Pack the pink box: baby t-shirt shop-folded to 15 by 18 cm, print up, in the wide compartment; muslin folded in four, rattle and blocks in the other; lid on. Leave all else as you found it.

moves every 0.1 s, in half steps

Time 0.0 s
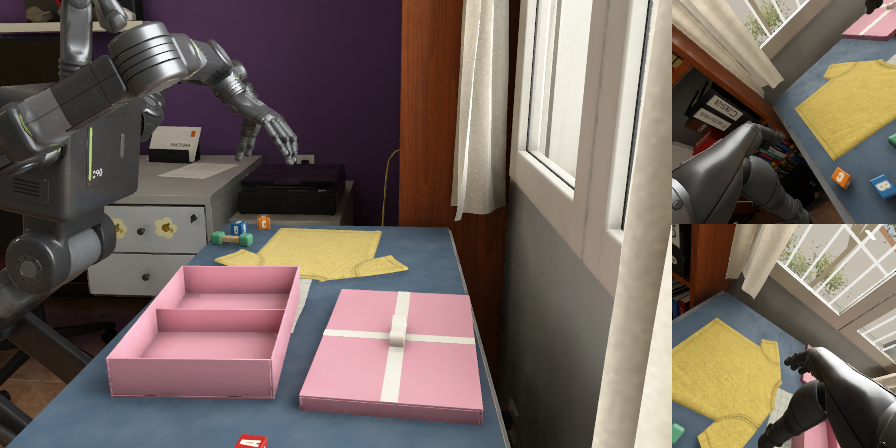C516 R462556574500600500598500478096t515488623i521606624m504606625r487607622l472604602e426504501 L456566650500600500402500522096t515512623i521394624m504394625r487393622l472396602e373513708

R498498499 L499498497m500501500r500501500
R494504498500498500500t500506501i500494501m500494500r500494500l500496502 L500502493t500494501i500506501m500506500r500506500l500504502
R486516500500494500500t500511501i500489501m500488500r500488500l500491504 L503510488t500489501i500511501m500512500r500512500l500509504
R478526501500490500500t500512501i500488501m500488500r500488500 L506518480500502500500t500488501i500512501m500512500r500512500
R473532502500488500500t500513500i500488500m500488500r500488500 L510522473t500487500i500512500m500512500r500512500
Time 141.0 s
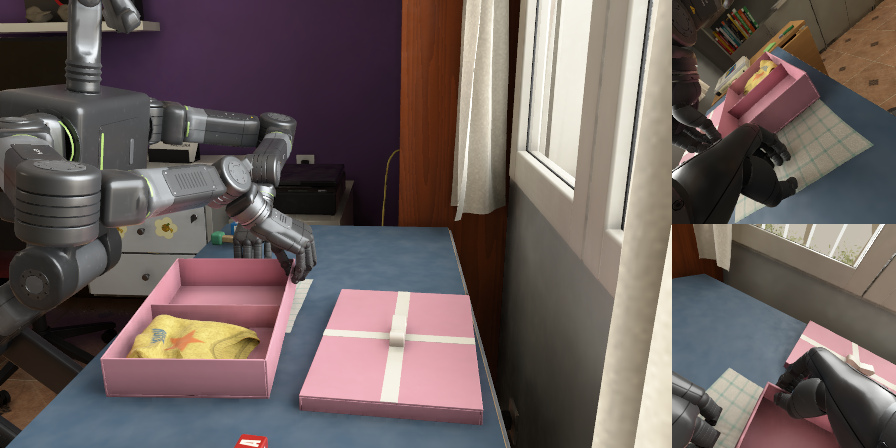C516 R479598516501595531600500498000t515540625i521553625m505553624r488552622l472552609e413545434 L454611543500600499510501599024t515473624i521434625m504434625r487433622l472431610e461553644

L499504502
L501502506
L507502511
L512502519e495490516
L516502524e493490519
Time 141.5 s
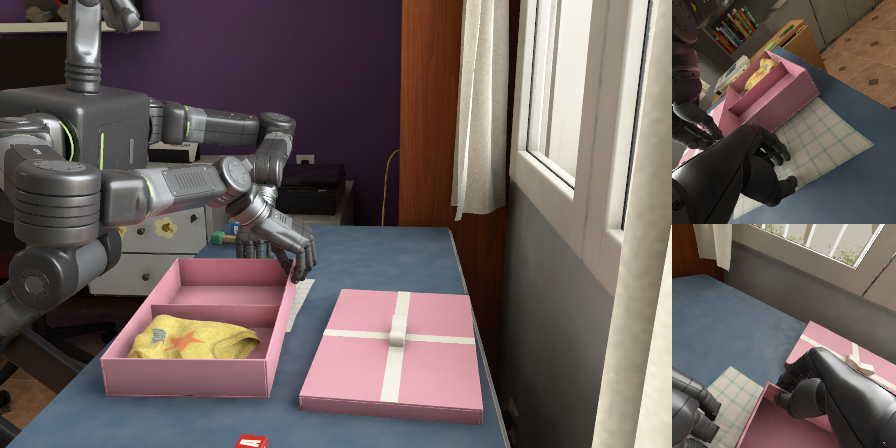C516 R479598516501595531600500498000t515540625i521553625m505553624r488552622l472552609e413545434 L455611544500600499510501599022t516471624i521434625m504434625r487433622l472431610e460552646

L516502527t499502501
L517502530i501500500
L519502531
L520502532t499504501
L520502532t499505501
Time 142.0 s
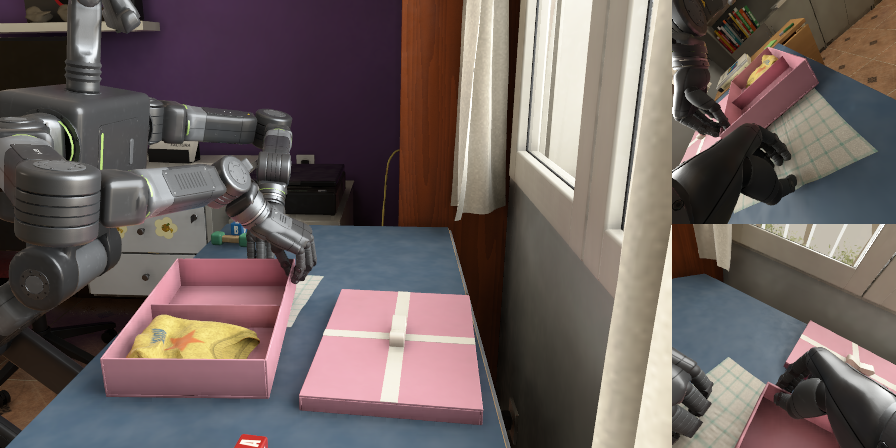C516 R479598516501595531600500498000t515540625i521553625m505553624r488552622l472552609e413545434 L460611551500600499510501599021t515470624i522434625m504434625r487433622l472431610e458551652

L518502528
L512502519t499506501i499500500
hold
Rt502518493i500492497 Lt499506501
hold
L500502504
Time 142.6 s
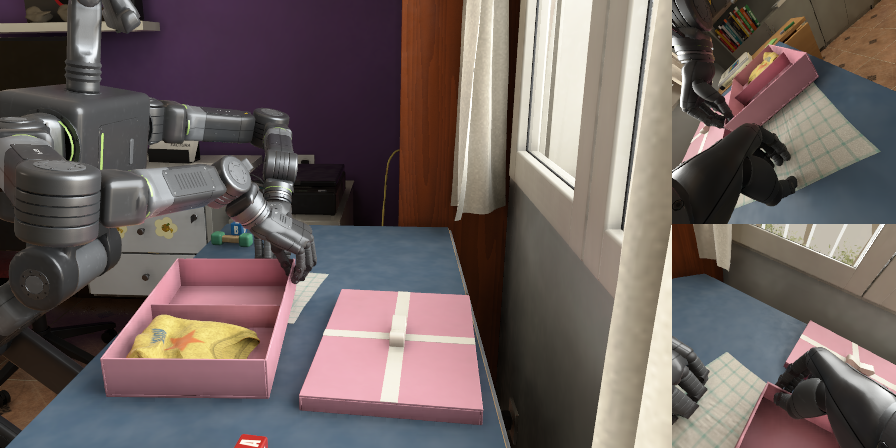C516 R479598516501595531600500498000t515540625i522553626m505553624r488552622l472552609e413545434 L463611555500600499510501599023t515472624i521434625m504434625r487433622l472431610e456551655

L504502509
L507502516t499505501
L509502522t499505501
L510502525
L511502528
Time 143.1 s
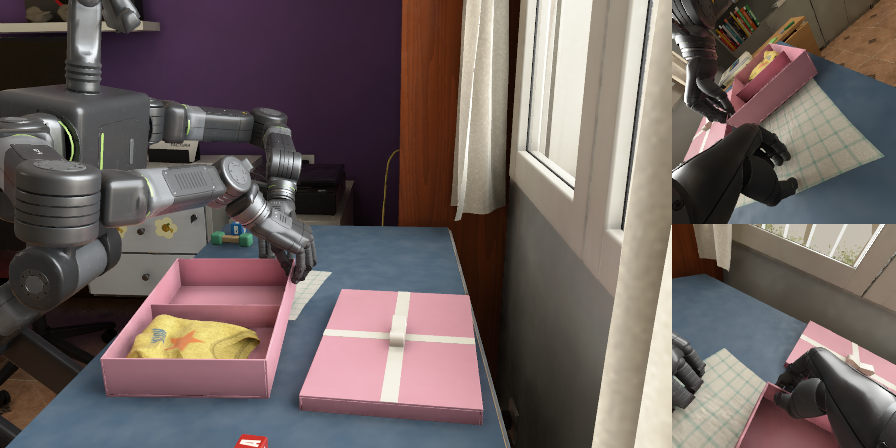C516 R479598516501595531600500498000t515540625i522553626m505553624r488552622l472552609e413545434 L465611558500600499510501599025t515474625i521434625m504434625r487433622l472431610e454551658

L512502529
L515502533
L515502533t500503500
L516502534t500502500
L515502536
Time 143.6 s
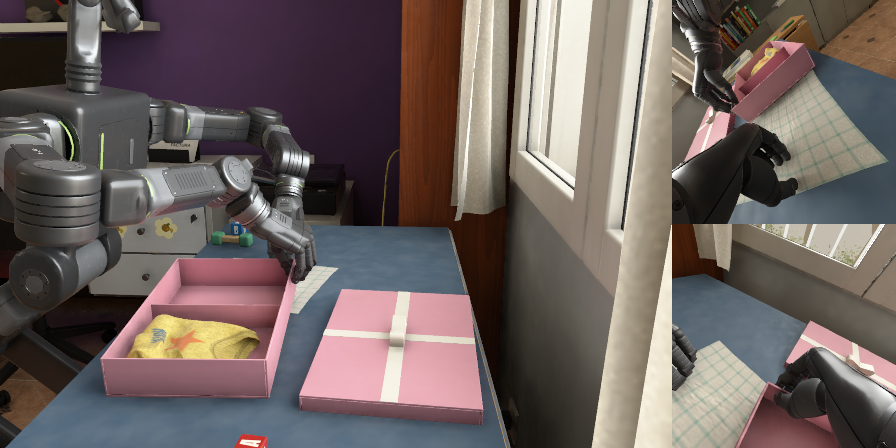C516 R479598516501595531600500498000t515540625i522553626m505553624r488552622l472552609e413545434 L469611566500600499510501599025t515474625i521434625m504434625r487433622l472431610e450551663

L515502536
L517502537e486492519
L519502538
L519502538t499502500
L516502538
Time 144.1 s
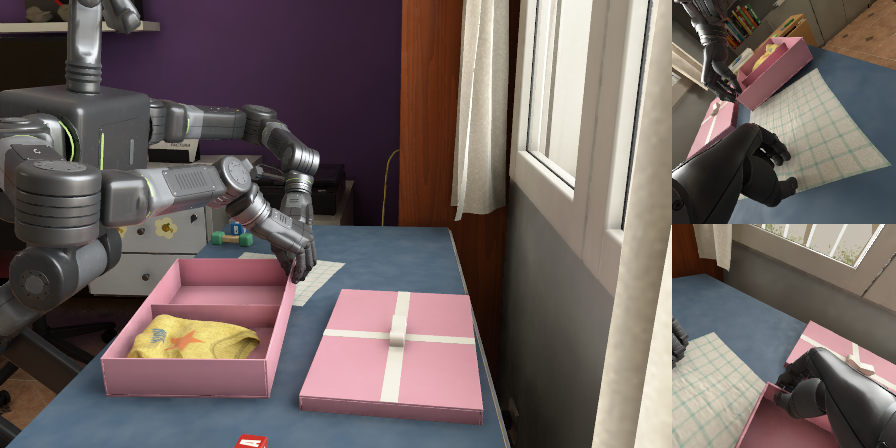C516 R479598516501595531600500498000t515540625i522553626m505553624r488552622l472552609e413545434 L473611575500600499510501599024t515473624i521434625m504434625r487433622l472431610e446549668

L516502538
L517500537
L518500535t501498500i500502500r500504500l500504500
L516500534t501491498i500505499m500502499r500505500l500505500
L515500533t502486496i500507498m500504499
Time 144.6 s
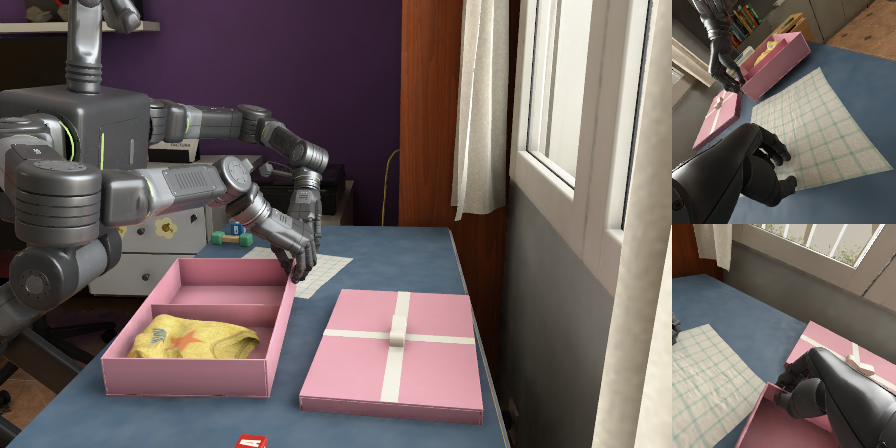C516 R479598516501595531600500498000t515540625i522553626m505553624r488552622l472552609e413545434 L478611584500600499510501599020t515470623i521436625m504434625r487436622l472435610e442550672

L514500530t501489497r500503500l500503500
L512500526t500497500i500502500m500501500
L512498526t499504502i500499501r500502500l500502500
L511498524t499506502m500500501r500502500
L509498520r500502500l501502500
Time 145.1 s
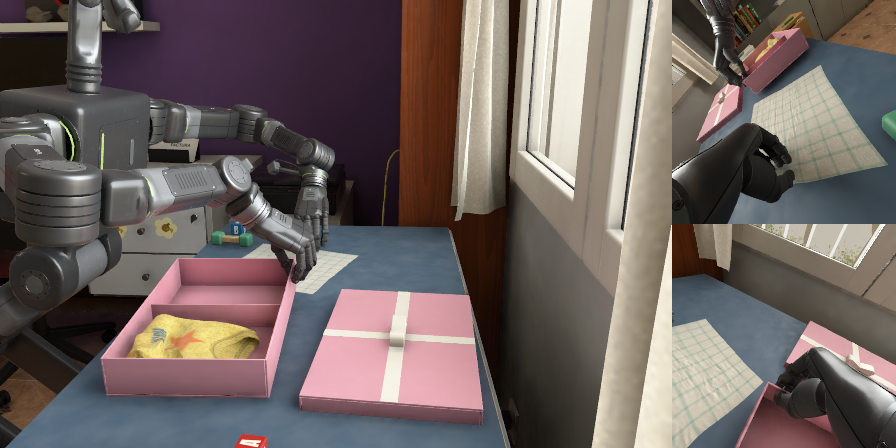C516 R479598516501595531600500498000t515540625i522553626m505553624r488552622l472552609e413545434 L482611591500600499510501599011t516464623i521439624m504437624r487440622l472438610e440550674

R498498499 L507498519t500503501r500502500
Lt500503501i500499500
hold
L498500499i500499501l500501500
Lt500502501
hold
Lr500501500
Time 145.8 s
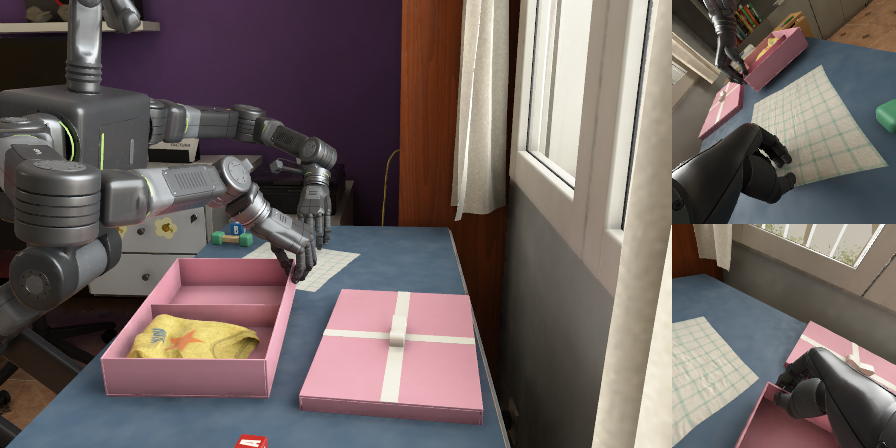C516 R479598516501595531600500498000t515540625i522553626m505553624r488552622l472552609e413545434 L483611593500600499510501599014t515467624i521439625m504437625r487442622l473440610e439550675

R498498499500502500500 L500496500t500503500i500498500m500499500r500499500l500499500
R499502502498502499500r501495498l502499500 L500486500t500508501i500492501m500494501r500491500l499491500
R498506503496502500500 L498480499500492500500t500514501i500487501m500488501r500485500l500487501e498486503
R498508503496500500500 L498480499500480500500t500513500i500487500m500488500l500484500
R497508501496500500500 L498486499500472500500r500489500
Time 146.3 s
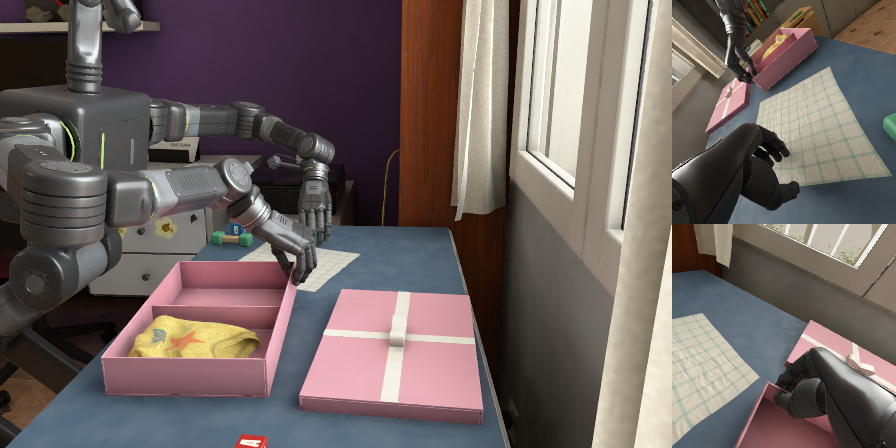C516 R479600517501596529600500498000t515540625i522553626m505553624r488552622l473552610e414545435 L483608593500600499501501600040t515481624i521425626m504425625r487428622l472425610e438547676

R497508501496502500500 L498488499499468502500l500493499
R497506501496502500500 L498488499499468502500
R499504502497500501500l500499499 L500488500499468502500
R499502502 L500490500500476500500
L498494499500488500500
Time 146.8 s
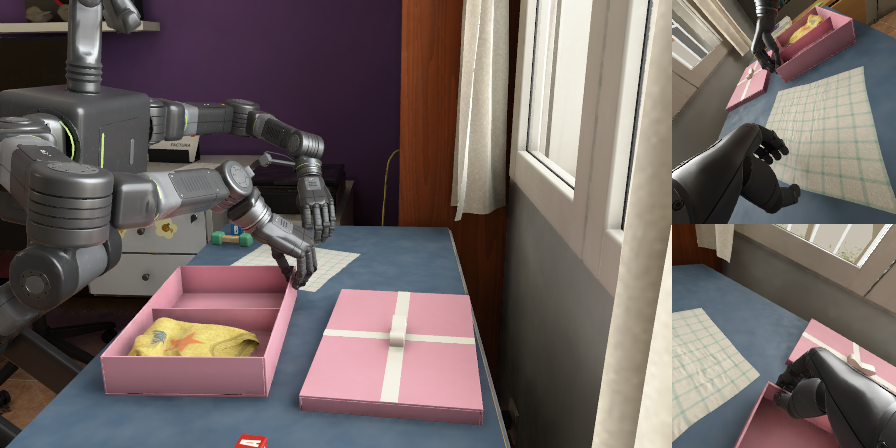C516 R479602517501597526600500497000t515540625i522553626m505553624r488552622l473552609e416546436 L483606593499600498476502597044t515483624i521423625m504423625r487423622l472420609e434546679

hold
hold
R498498499
hold
R498498496
R498498496
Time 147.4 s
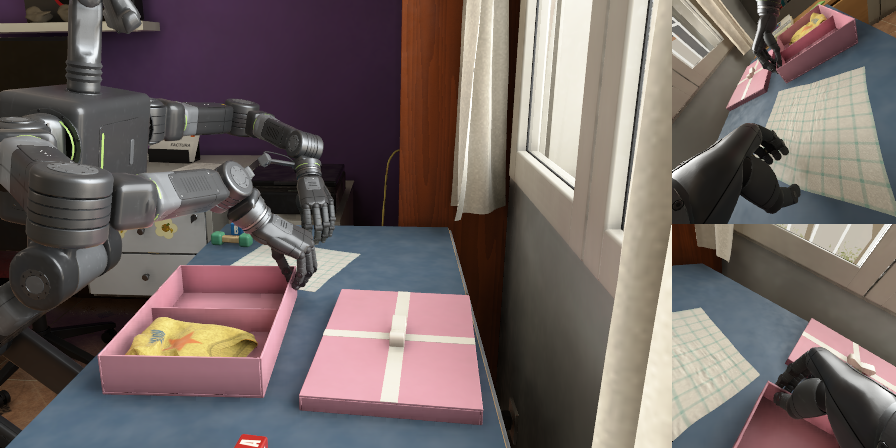C516 R479602517501597526600500497000t515540625i522553626m505553624r488552622l473551609e416546436 L483606593499600498475502597044t515483624i521423625m504423625r487423622l472420609e434546679

Rt502517494l499500500
hold
hold
R498498499t501509497i499496498m500498499r500498499 L498496499500490500500t500506500i500495500m500494500r500494500l500495500
Rt500500499i500499500m500499500r500499500l501500500 L500496500500480500500t500511500i500489500m500489500r500489500l500489500
Rt500499500i500501500m500501500r500501500l501501500 L500498500500476500500t500512500i500489500m500489500r500488500l501492500
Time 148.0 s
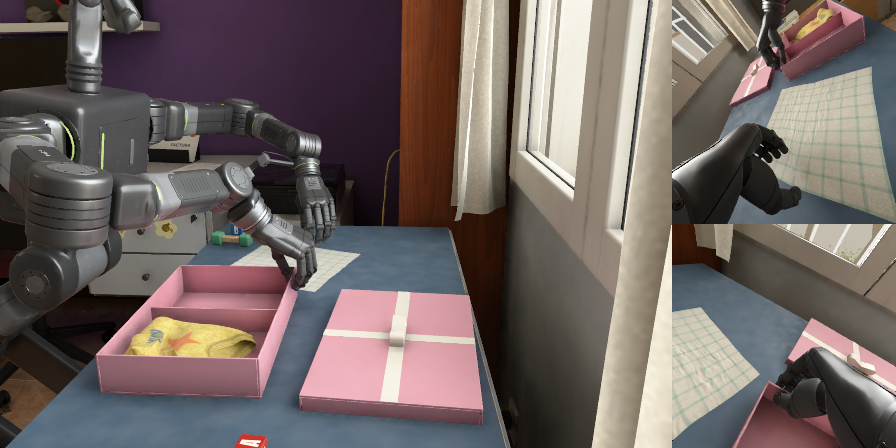C516 R479602517501597526600500497000t516539625i522554626m505553625r488552622l472552609e416546435 L483606593499600498469502595055t515488624i521418626m504418625r487417622l472415609e433545679

R497496501t500499500i500501500m500502500r500502500l500502500 L498498499499476502500l501496500
R497482498t500499500i500502500m500503500r500503500l500503500 L498498499499476502500i500497500l500498499
R498464496t500498500i500503500m500503500r500503500l500503500 L498498499500476500500
R498454496t500492500i500509500m500509501r500509500l500509500 L500498500500474500500
R494458501497500501500t500487500i500513500m500514501r500511499l499513500 L498498499500474500500
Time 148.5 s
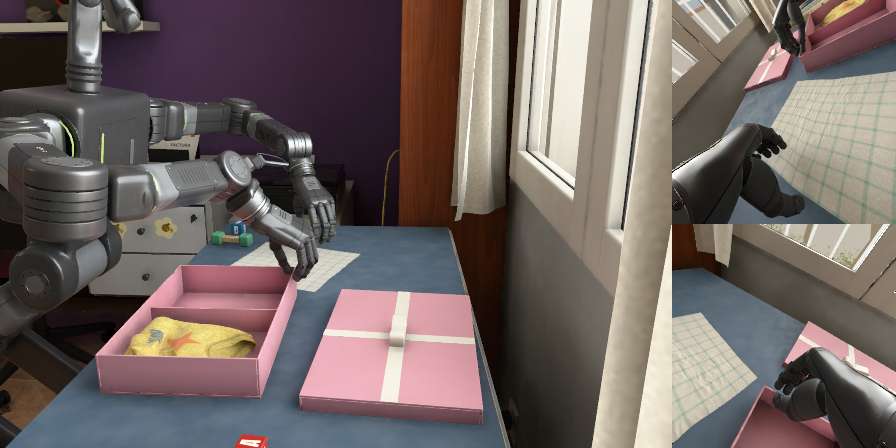C516 R479596516501597526600500497009t515535625i522558626m505558625r488557622l473557609e415543435 L483606593498600497449502586070t515496624i521411626m504411625r487410622l473412610e432545681

R484472525493506500500t500484500i499516500m500517501r500514500l498518501e526478519 L500498500499476502500
R474486552490512501500t500483500i499517500m500518500r500515500l499516501e553484540 L500496500499476502500
R469494568487514501500t500482500i499517500m500517500r500519501l500520500 L499498502500476500500
R467498571487516501500t500484499i500515499m499515499r500515501l500517499 L497498501500476500500
R465496570487516501500r500513500l501511498 L500496500500476500500
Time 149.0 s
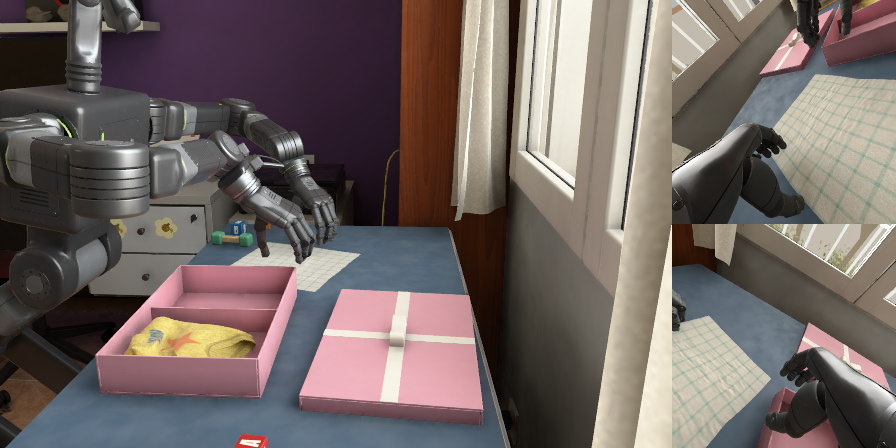C516 R473593529502598517599500487061t515509625i521585626m504586625r488583622l471587610e428540446 L484606593498600496431501572070t515496624i521411626m504411625r487410622l473412610e431546681

R466498566487516501500m500504500l501505499 L499496497499476502500e505498496
R470512555487512501500t500498500 L499498497499474502500
R475528543490510501500l501500500 L498498499500476500500
R476538539492510502500l501500500 L498498499500476500500
R477538537493510500500 L499498497500476500500
